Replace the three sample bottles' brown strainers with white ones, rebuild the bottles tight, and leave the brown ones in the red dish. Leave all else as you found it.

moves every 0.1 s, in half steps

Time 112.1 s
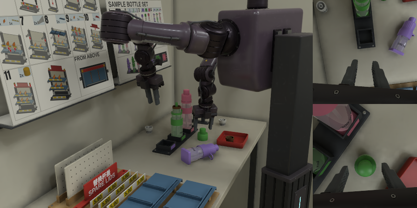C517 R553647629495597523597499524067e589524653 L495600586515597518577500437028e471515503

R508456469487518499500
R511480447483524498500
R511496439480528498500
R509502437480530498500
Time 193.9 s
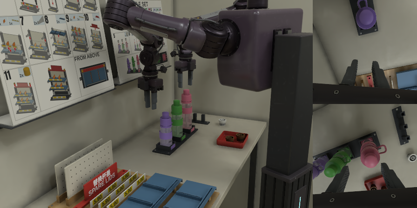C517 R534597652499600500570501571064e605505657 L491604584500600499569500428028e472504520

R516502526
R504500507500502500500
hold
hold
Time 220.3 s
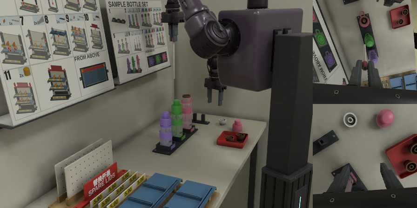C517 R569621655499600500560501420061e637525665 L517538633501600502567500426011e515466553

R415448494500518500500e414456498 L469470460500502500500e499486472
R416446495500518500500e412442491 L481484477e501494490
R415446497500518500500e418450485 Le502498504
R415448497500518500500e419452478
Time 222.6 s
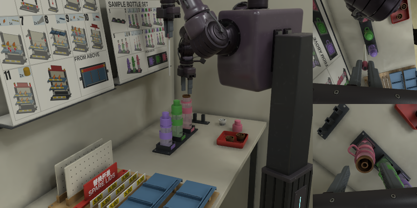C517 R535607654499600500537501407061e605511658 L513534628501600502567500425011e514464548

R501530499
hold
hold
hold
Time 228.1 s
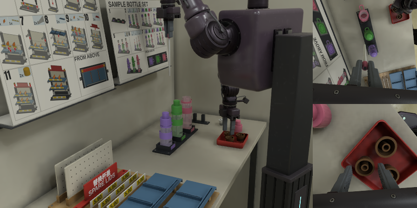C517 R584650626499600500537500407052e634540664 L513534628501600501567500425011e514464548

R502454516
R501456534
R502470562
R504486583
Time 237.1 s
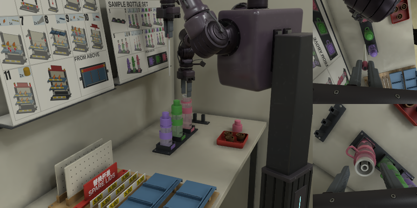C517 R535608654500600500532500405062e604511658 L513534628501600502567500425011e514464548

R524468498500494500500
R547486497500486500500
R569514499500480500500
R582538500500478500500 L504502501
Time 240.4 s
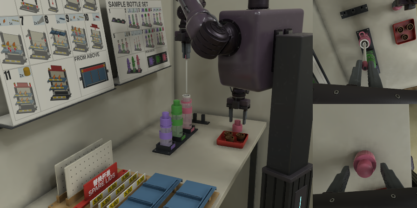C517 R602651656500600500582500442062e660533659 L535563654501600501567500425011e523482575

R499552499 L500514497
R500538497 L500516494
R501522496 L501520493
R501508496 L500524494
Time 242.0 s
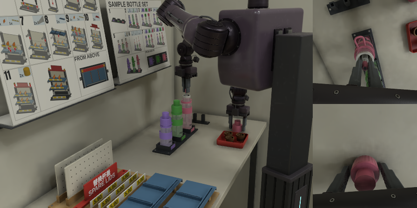C517 R602659656499600500582500442062e656536660 L535606654501600501567500425011e514506585

L498522496e499528507
hold
L501498496
hold
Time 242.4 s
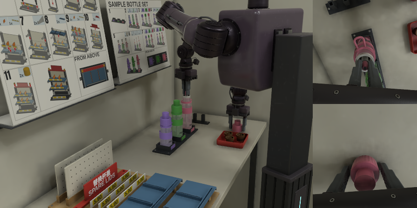C517 R602659656499600500582500442062e656537660 L535608654501600501567500425011e513509585

hold
hold
hold
L499498499
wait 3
R500498497500500500460 L498500496500500500517
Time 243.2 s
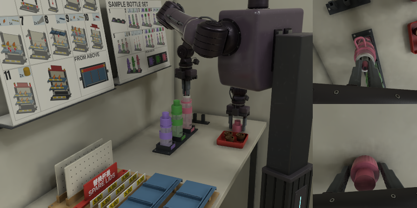C517 R602659656499600500582500442062e656537660 L535608654501600501567500425011e514509585

R500498497500500500460
R499498499500500500460
L501498496
R500498497501500501460
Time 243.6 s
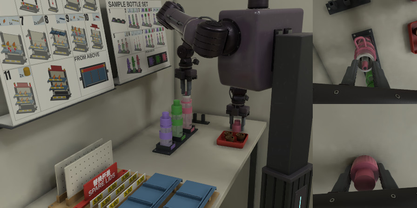C517 R602659656499600500582500442050e656537660 L535608654501600501567500425028e514509585

R500498497501500501490
R500486497500498500490 L498486496
R496462499501498499490 L498464496
R481438496501496499500 L497444489
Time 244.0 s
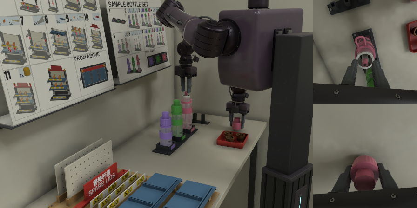C517 R601653656499600500582501443050e657535660 L534603654501600501567500425028e513507585

R459422497500490500500 L494432478500496500500
R442416497500486500500 L486430459500492500500
R433416498500486500500e454466517 L477434440500490500500e462450456
R428420498499486499500 L472440427500488500500
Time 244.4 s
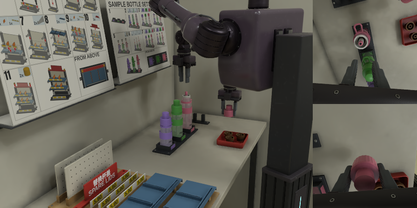C517 R588636656499600500588501452050e653528661 L531589644501600501571500430028e507497577

R426422499501486499500 L471444423499488501500
R428422498501486499500 L471446423499486501500
R428424498500484500500 L474444423497484500500
R426426499500484500500 L475444424497482500500e471462434
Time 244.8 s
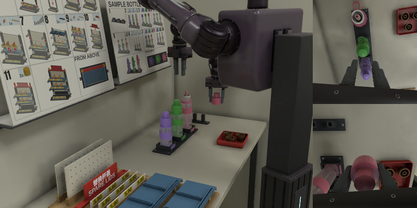C517 R572619656499600500593501462050e641521664 L525577628500600501579500438028e496489562

R425426498500484500500e431454501 L472444424499480501500e482454431
R421430497500482500500e423444494 L475452430499480501500e484466438
R415434497500482500500e418442485 L481462444497484500500e489478454
R409444497500482500500e413448481 L488476464497490500500e499484472
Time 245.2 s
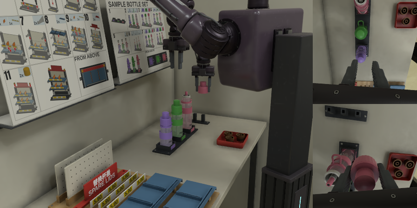C517 R554604656500600500597500475050e625510663 L520567615499600500586500449028e492481548

R407454497501482501500e410464476 Le504490490
R415470497501484501500 L500498497
R433486498500486500500
R458496498499490501500
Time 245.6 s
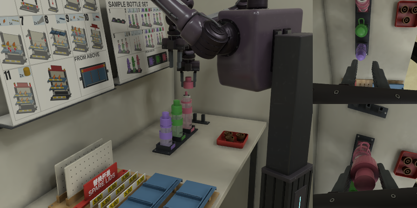C517 R536599656500600500599500486050e608505658 L519567614499600499587500450028e492479546

R483498498
R500498497501500501500
hold
hold
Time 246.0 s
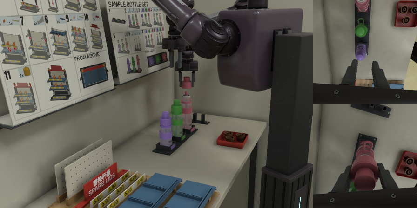C517 R535599656499600500599501487050e606505657 L520567614499600499586500450028e492479546

hold
hold
R503500500 L500500500
R503500500
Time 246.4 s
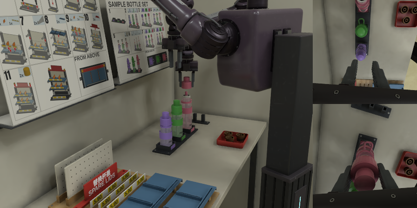C517 R535599656499600500599501487050e606505657 L519567615499600499586500450028e492479546

hold
hold
R500500492
R498504487
R498506487
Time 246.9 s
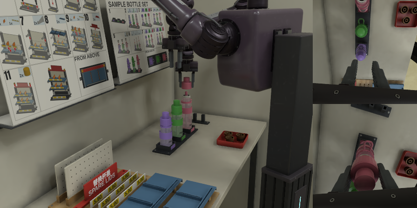C517 R535600655499600500599501487050e606505657 L519567614499600499586500450028e492479546

R498510490
R500518494
R503524497
R501526499
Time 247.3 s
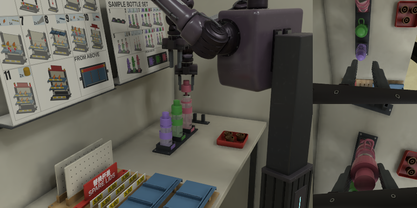C517 R535603654499600500599501487050e605507657 L519567614499600499586500450028e492479546

R501526499
R501524499
R503520497
R503518497
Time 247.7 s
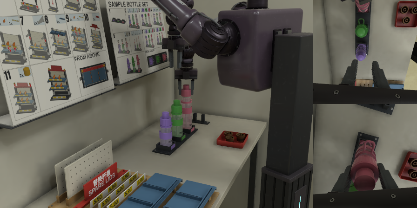C517 R535609654499600500599501487050e604510658 L519567615499600499586500450028e492479546

R501516499
R501516499
R501514499500508500500
R501508499500546500500
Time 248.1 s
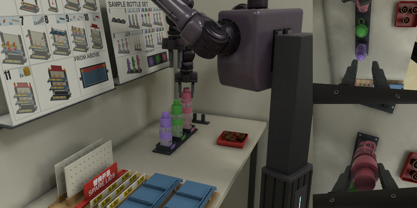C517 R535613654499600500599501486050e603513658 L519567614499600499586500450028e492479546

R501502499500588500500
R501502499500606500500
R501502499500610500500e502522504
R503502497500612500500e497508500
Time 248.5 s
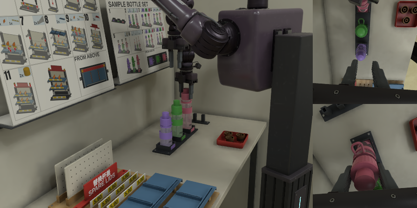C517 R534613654499600500563500423050e604517659 L519567614499600499586500450028e492479546

R503502497500610500500e496502499
R503502497500610500500e496502499
R503502497499610501500e497508500
R503502497499610501500e496504499
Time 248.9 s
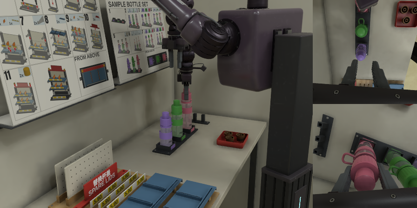C517 R534613654499600501485500401050e604517659 L519567614499600499586500450028e492479546

R501502496499612501500e496504499
R501502496499612501500e496504499
R501502496499610501500e497508500
R501502496499610501500e496502499
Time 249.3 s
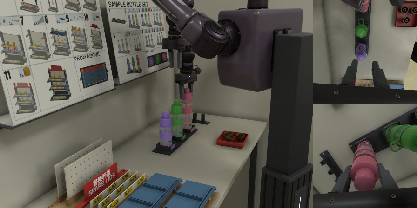C517 R535613654500600501417500444050e604518659 L519567615499600499586500450028e492479546

R501502496499612501500
R500502494499610501500e497506500
R501502496499610501500e496502499
R501502496499612501500e500500500
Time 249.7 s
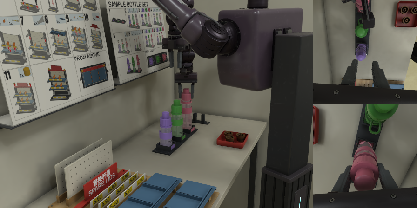C517 R535614654500600501401500514050e603518659 L519567615499600499586500450028e492479546

R501502496500612503500e501506501
R498502496500610503500e496504499
R498502496500610503500e501506501
R500502497500610503500e501506501
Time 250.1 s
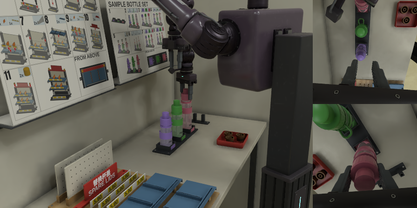C517 R535614654501600501444500583050e603518659 L520567614499600499586500450028e492479546

R499502499500610503500e501504501
R499502499500610503500e500498500
R499502499500610503500e501506501
R499502499500610503500e501506501
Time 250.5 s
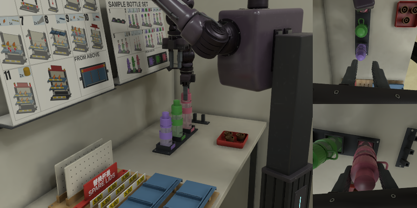C517 R535614654500600500533500594050e604518659 L519567614499600499586500450028e492479546

R499502499500604503500
R499502499501566501500e497510500
hold
hold
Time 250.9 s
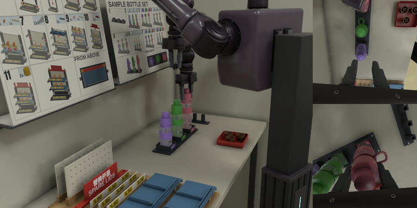C517 R535614654500600500574500567050e604519659 L519567614499600499586500450028e492479546

hold
R500502500501500501511
hold
hold
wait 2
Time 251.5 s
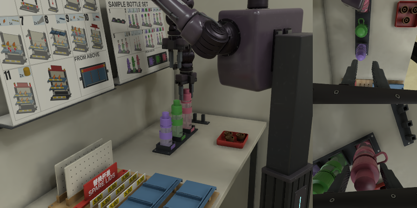C517 R534614654500600500574500567061e604520660 L519567614499600499586500450028e492479546

hold
R503498497501476501500
R503498497501432501500
R501498496500400500500e490478493
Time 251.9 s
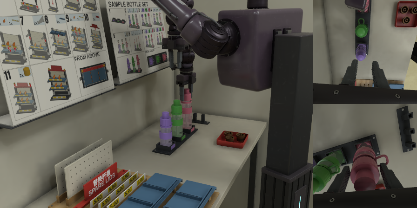C517 R535615654499600500556500583061e604519660 L519567614499600499586500450028e492479546

R501498499500392500500
R501498499500390500500e486472489
R501498499501390499500
R501498499503390500500
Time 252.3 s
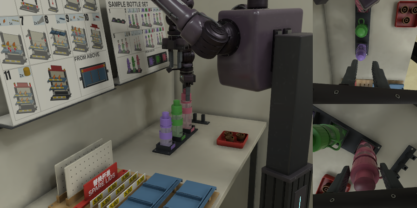C517 R535614654500600500477500597061e602512658 L519567615499600499586500450028e492479546

R501498496501390501500e487474488
R503498497500392500500
R501498499500390500500e487486490
R501498499500390500500
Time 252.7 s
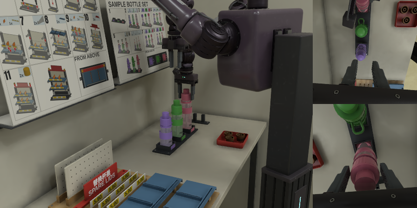C517 R535614654500600500412500548061e600507655 L519567614499600499586500450028e492479546

R501498499501392501500e494500497
R501498499501392501500e500510503
R504500498501390499500e499508501
R501498499500390500500e496502499
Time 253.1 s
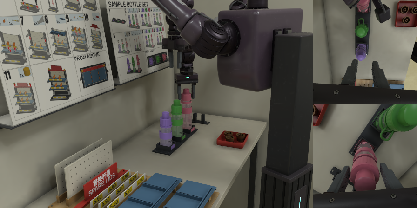C517 R535614654500600500405500467061e600507655 L519567614499600499586500450028e492479546

R500498497500390500500e496502499
R500498497501390501500e494500497
R503500497501392501500e496502499
R501498499500416500500e497504500
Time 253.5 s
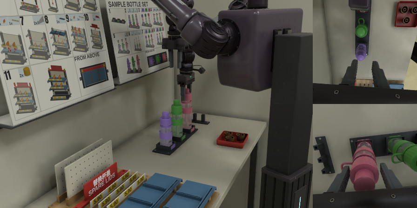C517 R535614654499600500461500408061e600506655 L519567614499600499586500450028e492479546

R501498499500460500500
hold
hold
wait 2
R503498497
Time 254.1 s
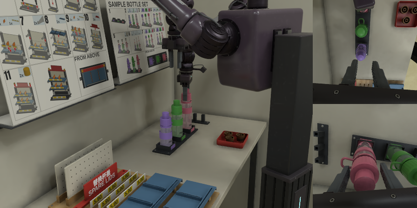C517 R534614654499600500477500403061e600506655 L519567614499600499586500450028e492479546

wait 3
R503498497500500500460
R503498497500500500460
R501498499500500500460
hold
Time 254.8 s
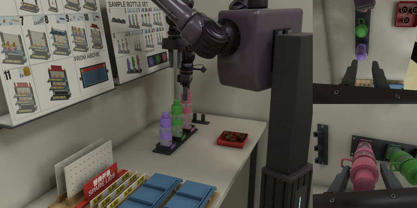C517 R535614654499600500477500403058e600506655 L519567614499600499586500450028e492479546

R501498499500500500460
R503500497500500500490
R503500497500524500490
R503500497500568500490
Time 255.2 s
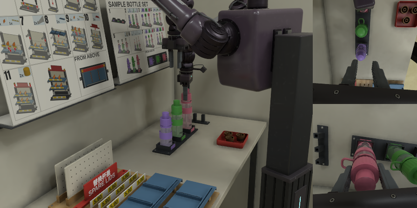C517 R535614654499600500470500405050e601507656 L519567614499600499586500450028e492479546

R500500497500600500500
R500500497500608500500
R501500499500610500500
R501500499499610501500e504526507
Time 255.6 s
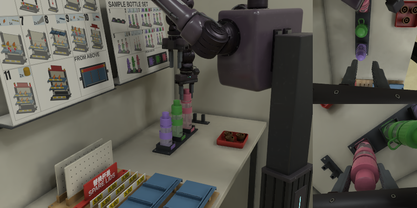C517 R535614654499600501411500454050e603514658 L519567615499600499586500450028e492479546

R503500497499610501500
R501500496497610500500
R501500496497608500500e500518503
R501500496497608500500e497508500
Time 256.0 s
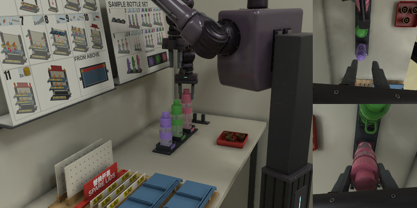C517 R535614654499600500406499535050e604518659 L519567615499600499586500450028e492479546

R501500496499610501500e496504499
R501500496499610501500e496504499
R501500496497610500500e496504499
R500500497497610500500e496502499
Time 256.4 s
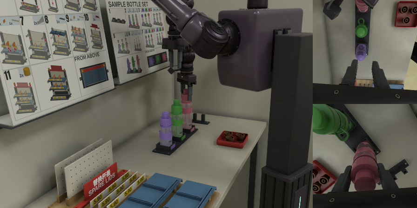C517 R535615654500600501463499593050e604518659 L519567614499600499586500450028e492479546

R501500496499610501500e496504499
R501500496499610501500e497506500
R501500496499610501500
R500500497497610503500e504522504
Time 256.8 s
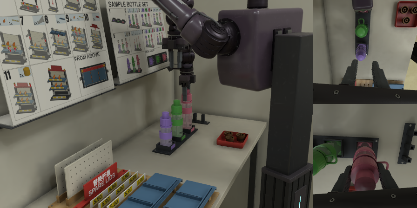C517 R535615654500600501544499590050e604520660 L519567615499600499586500450028e492479546

R500500497497584503500
R500500497499540501500
hold
hold
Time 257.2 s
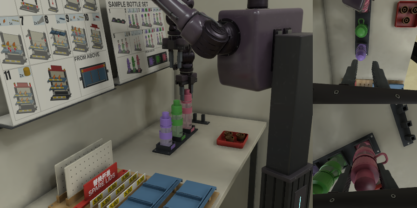C517 R535615654500600501574499567050e604522660 L519567615499600499586500450028e492479546

R501500496499500501511
hold
hold
hold
hold
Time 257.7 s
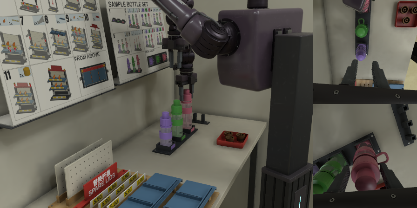C517 R535615653500600501574500567061e604522660 L519567615499600499586500450028e492479546

hold
R501498499499492501500
R501498499500454500500e491478495
R501498499501414501500e487460490
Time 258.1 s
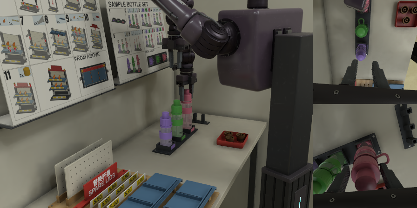C517 R535615653500600500564500577061e604520660 L519567615499600499586500450028e492479546

R501496499501394501500
R501498499501390499500
R501500499501390499500
R501498499500390500500
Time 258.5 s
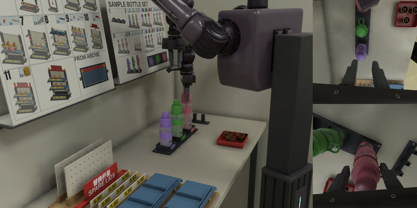C517 R535615654500600500487500599061e602514658 L519567614499600499586500450028e492479546

R501498499500390500500
R501498499501392501500e487474488
R503498497501390501500
R500498497501390501500
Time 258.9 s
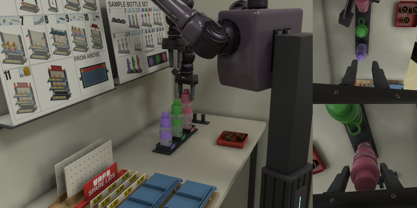C517 R535615654499600500418499557061e601508656 L519567615499600499586500450028e492479546

R500498497501392499500e493496496
R501498499501392499500e496510502
R501500499500392500500
R501500499501390501500e497504500
